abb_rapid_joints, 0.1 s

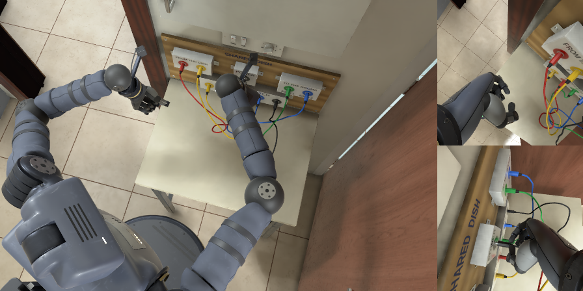R joints 85 0 -91 59 64 -77 153, 675 70 195, 33 57 -75, 23 -82 -52, 0, tips 13 38 104, 19 57 108, 7 44 74, -10 40 66, -22 39 59. L joints 28 50 -23 121 65 -97 145, 475 214 194, 29 -76 -58, 0 -61 79, 11, tips 18 -29 106, 18 -66 107, 7 -44 74, -10 -41 66, -22 -39 59. Torso joints 703. Base. Camera 181 -246 1368, 24 20 -95, 64 -77 0
T_ROB_R: MoveAbsJ [84.6,0.4,-91.3,59.1,64.2,-76.7,152.8], vmax, fine, tool0;
T_ROB_R: g_MoveTo 0.0;
T_ROB_R: Set_thumb [12.8,38.1,104.4];
T_ROB_R: Set_index [18.7,57.3,108.2];
T_ROB_R: Set_middle [6.7,43.9,73.9];
T_ROB_R: Set_ring [-9.8,39.8,66.3];
T_ROB_R: Set_little [-21.7,39.5,59.0];
T_ROB_L: MoveAbsJ [27.6,50.2,-22.6,121.4,64.9,-96.5,145.0], vmax, fine, tool0;
T_ROB_L: g_MoveTo 10.8;
T_ROB_L: Set_thumb [17.7,-28.9,106.5];
T_ROB_L: Set_index [17.7,-65.8,107.2];
T_ROB_L: Set_middle [6.6,-43.6,74.1];
T_ROB_L: Set_ring [-9.8,-40.6,65.8];
T_ROB_L: Set_little [-21.5,-39.1,59.3];
Set_torso [702.8];
Set_base [0.0,0.0,0.0];

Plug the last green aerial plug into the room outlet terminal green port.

T_ROB_R: MoveAbsJ [84.5,-2.4,-91.0,53.2,64.5,-76.0,150.8], vmax, fine, tool0;
T_ROB_R: Set_thumb [20.8,36.1,107.4];
T_ROB_R: Set_index [18.7,57.1,108.1];
T_ROB_R: Set_middle [6.6,44.1,74.4];
T_ROB_R: Set_ring [-9.9,40.3,66.8];
T_ROB_R: Set_little [-21.4,39.7,58.3];
T_ROB_L: MoveAbsJ [27.8,50.0,-22.8,120.5,64.9,-96.4,144.5], vmax, fine, tool0;
T_ROB_L: g_MoveTo 10.9;
T_ROB_L: Set_thumb [18.2,-28.5,106.1];
T_ROB_L: Set_index [17.2,-66.1,107.0];
T_ROB_L: Set_ring [-9.8,-40.8,65.2];
T_ROB_L: Set_little [-21.0,-39.7,58.8];
